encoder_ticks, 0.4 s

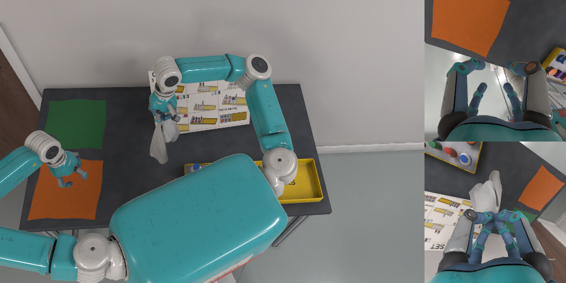R joints 90 38 -55 104 101 -99 42, 387 -60 1177, 0 13 -99, 71 70 9, 0, tips 0 -9 120, 6 0 118, 0 4 117, -6 0 119. L joints 85 79 -80 124 -76 74 16, 371 260 1074, -1 -14 -99, 70 -71 9, 50, tips 0 32 123, 31 0 123, 0 -31 123, -32 0 123. Torso joints 522. Base. Camera -213 162 2167, 39 -29 -87, -47 -88 8
3070,2485,1427,3234,3197,917,2522,0,0,-9,120,6,0,118,0,4,117,-6,0,119,3021,2946,1143,3462,1178,2895,2226,50,0,32,123,31,0,123,0,-31,123,-32,0,123,522,0,0,2048

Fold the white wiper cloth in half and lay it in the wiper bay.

3070,2486,1428,3236,3198,916,2523,0,0,17,99,-26,0,86,0,-25,87,27,0,85,3020,2944,1143,3460,1178,2894,2226,50,0,32,123,32,0,123,0,-32,123,-32,0,123,522,0,0,2054
